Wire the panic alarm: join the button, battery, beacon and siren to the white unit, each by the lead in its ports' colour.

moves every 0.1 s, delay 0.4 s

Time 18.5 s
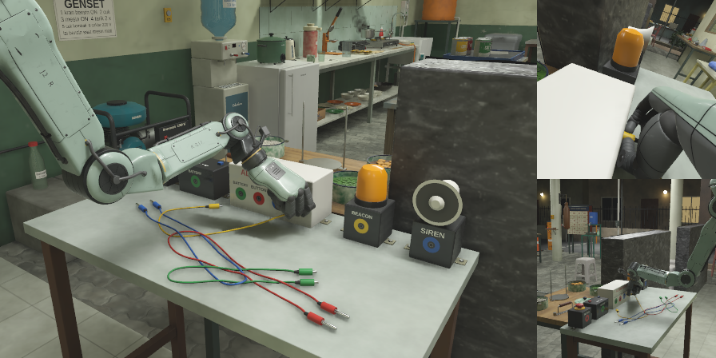C520 R514619516520595525579500438000t520542628i524568630m508554576r486552567e422569450

R495481499t501492501i499509500m500499506r500498505
R484478503500502500500t501494501i499509500m500498509r501497508
R471480509501504500500t501498501i499504500m500498509r501497508
R461488517501506500500m500500507r500499506
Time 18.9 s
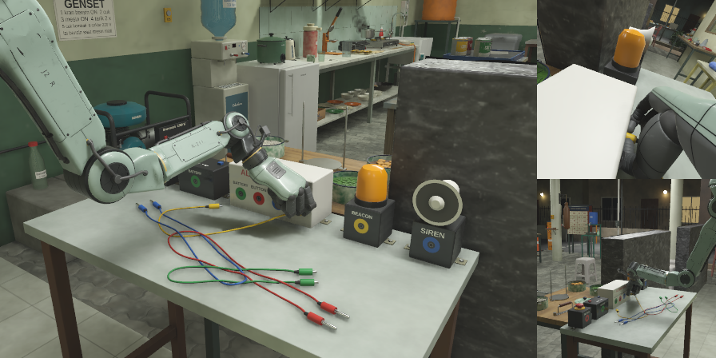C520 R514619516519595525579500438002t520541628i524570631m508554576r486552567e422569451

R454497522502507500500r500500504
R451502524502508500500m500501503
R450505523503510500500
R451507523504513499500r500500501
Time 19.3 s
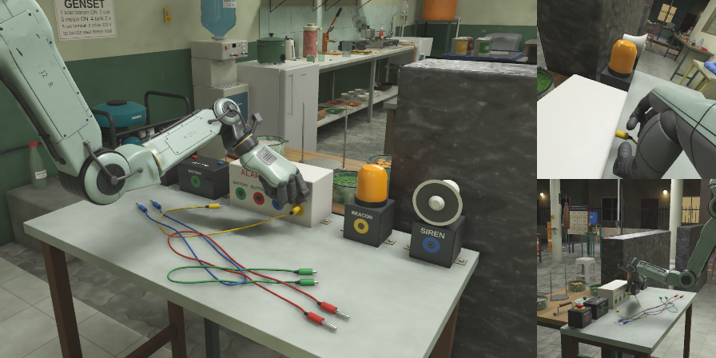C520 R507610518520595525577501436012t522534629i523579631m508552585r487548575e419569451

R451509523504515499500
R451511524504516499500
R451513523505517499500
R454513521505518498500
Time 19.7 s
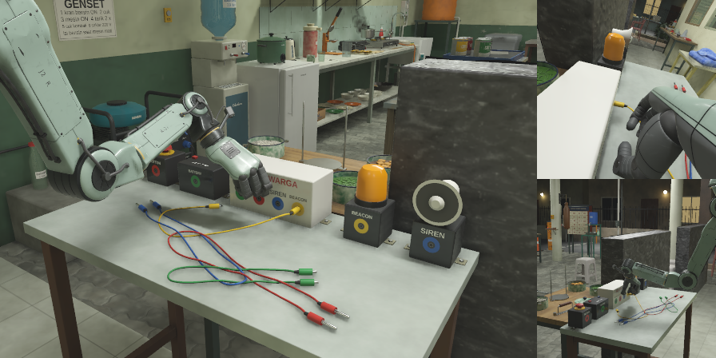C520 R486610527525593526568502427012t522535629i523578631m508553589r487548579e413569454

R458512519504517498500
R466510516503514499500
R477507511502510499500
R488504506501505500500
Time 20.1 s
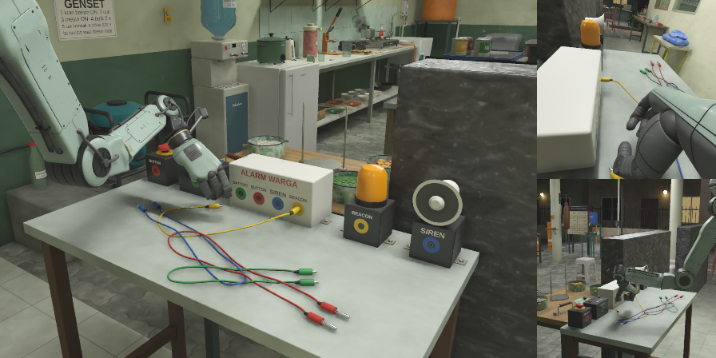C520 R465614537534591525548506413012t522535629i523578631m508553589r487548580e408566464

hold
hold
hold
R508504500498502501500i500499500
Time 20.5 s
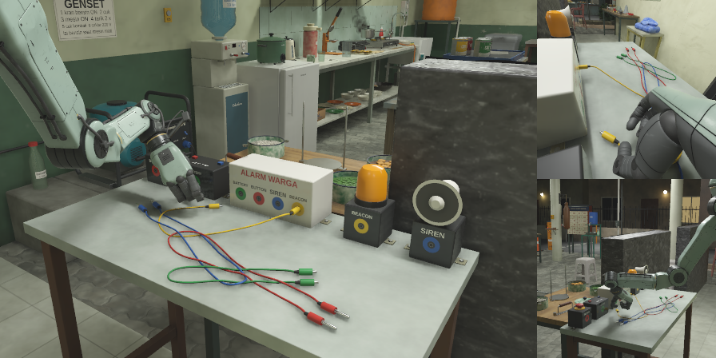C520 R450619543543588521529509405012t522535629i523578631m508553589r487548580e404561474

R515508501495504501500t501504499i501496499m500500499r500500499
R518511502494505501500t500501500i500499500m500500501r501500500
R518512502494505501500t500502499i500497499m500499500r500500499
R513511501496503501500t501506498i501494498m500500497r500500497
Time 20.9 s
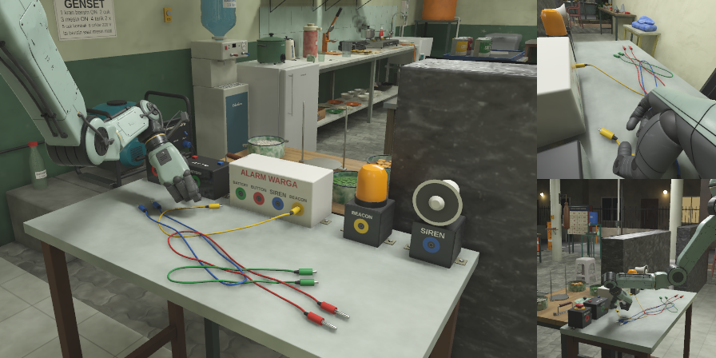C520 R449619544543588521528510404012t522535629i523578631m508553589r487548580e404561475

R507511500t500499500i500499500m499500500r499500500
R503511499t500498501i500502501m500500501
R502509500500500500500m500500502r500500502
R501505500
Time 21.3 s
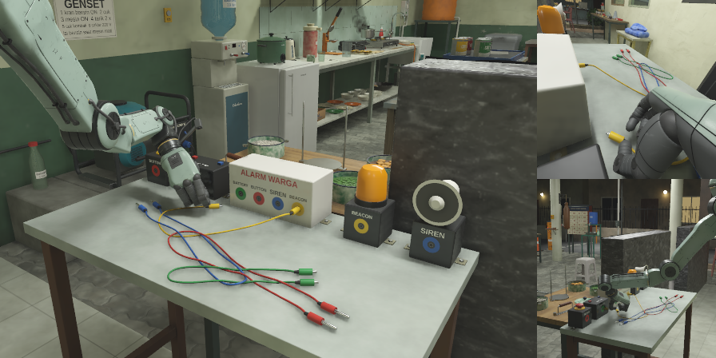C520 R457624544543590511521502402009t522537628i524576630m508552590r487548579e408553485

hold
hold
R500502500t500503500i500497500
Rt500504500i500495500
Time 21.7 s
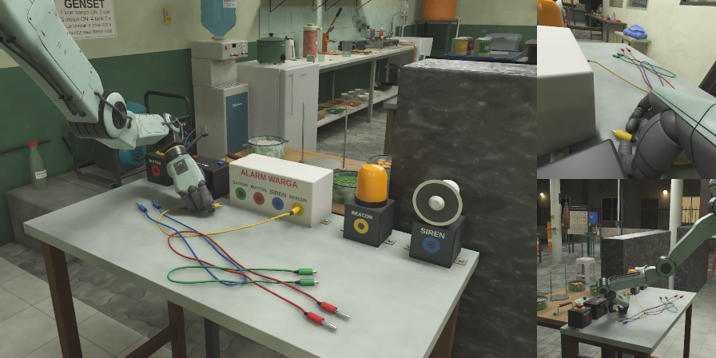C520 R459628544543590509520500402008t522537628i524575630m508552589r486548579e410550489

hold
R501502500i500496501
Ri500496501
Rt499498500i500501500
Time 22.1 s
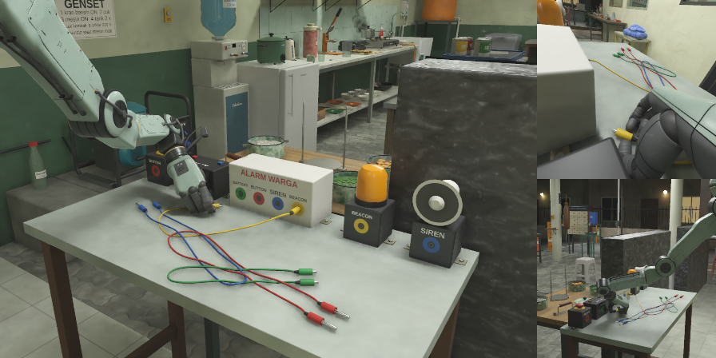C520 R459629544543590509520501402008t523537628i524575630m508552589r487548579e410550489

Rt501508496i502491495m500500498r500500499
R500501501t502519490i504482489m500500496r500500496
R500491500t503526485i505476484
R501481499501499500500t503523487i505479486m500500496r500500496
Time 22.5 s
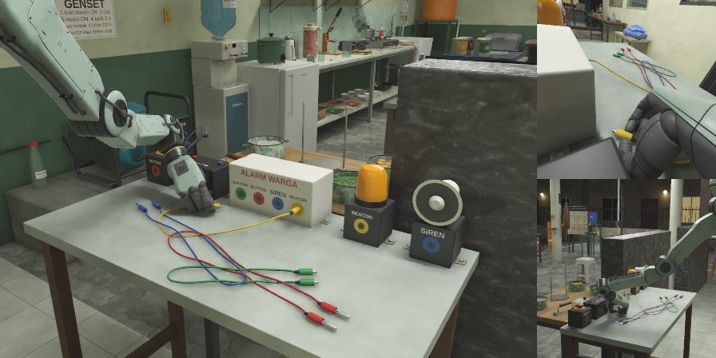C520 R459629544543590509520500402002t523540628i524570631m508552589r487548579e410550489

R505476494502498500500t503521489i504480488m500500496r500500497
R510475490502497500500t502517492i503484491m500500496r500500497
R518479484500495500500t503521489i504480488m500500496r500501497
R529487475499493500500t503523486i504478485m500500496r500501497
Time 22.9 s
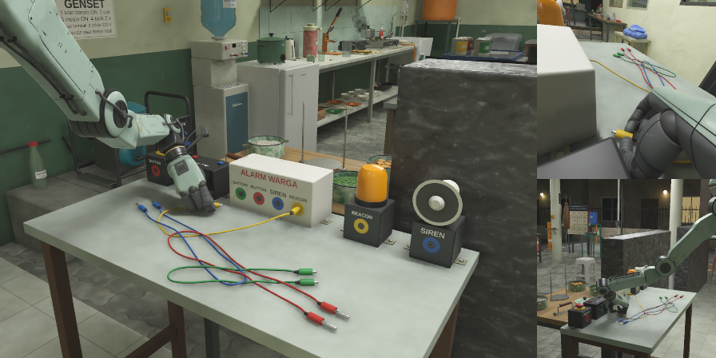C520 R459627544542590509520500402000t523542627i525568629m508552586r487548576e410550488

R537493467498492501500t504526484i504475483m500500496r500501497
R540495464498491501500r500501497
R541496464498490500500m500501498
R540496465498490500500r500501498
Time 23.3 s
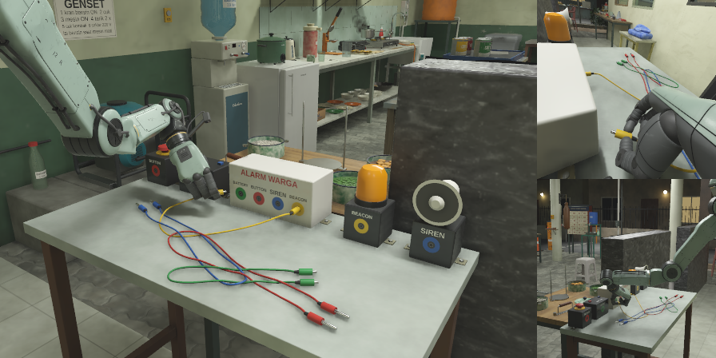C520 R463617540541590513525503403000t522543628i526568630m508552581r487549572e410558478

R540496465499491500500
R540497465499490500500
R540498464499490500500
R541499464499490500500
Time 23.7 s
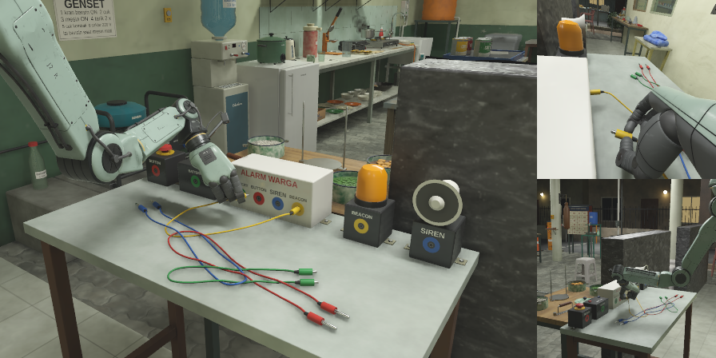C520 R481615526537592516538501408000t522543628i525568630m508553577r487550569e414566463

R541499465499490500500
R540499465499490500500
R540500464499490500500
R541500464499490500500
